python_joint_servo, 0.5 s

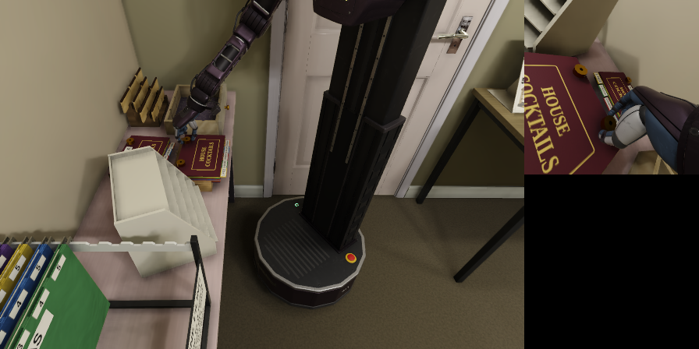R joints -2 38 -29 82 6 -34 47, 401 -288 816, 0 -1 -100, 99 -14 0, 15, tips 12 20 104, 13 59 105, 6 36 58, -8 33 52, -18 33 47. Torso joints 870. Base. Camera 687 509 1466, -43 -56 -70, -81 58 3
arm.servo_j([-0.041, 0.663, -0.498, 1.436, 0.098, -0.597, 0.819])
arm.gripper.move(0.015)
arm.move_thumb(0.012, 0.020, 0.104)
arm.move_index(0.013, 0.059, 0.105)
arm.move_middle(0.006, 0.036, 0.058)
arm.move_ring(-0.008, 0.033, 0.052)
arm.move_little(-0.018, 0.033, 0.047)
torso.move(0.870)
base.move(0.000, 0.000, 0.000)

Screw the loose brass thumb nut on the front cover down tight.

arm.servo_j([-0.076, 0.523, -0.359, 1.467, -0.097, -0.806, 1.032])
arm.gripper.move(0.000)
arm.move_thumb(0.014, 0.039, 0.099)
arm.move_index(0.015, 0.039, 0.099)
arm.move_middle(0.006, 0.036, 0.059)
arm.move_ring(-0.008, 0.034, 0.053)
arm.move_little(-0.018, 0.033, 0.048)
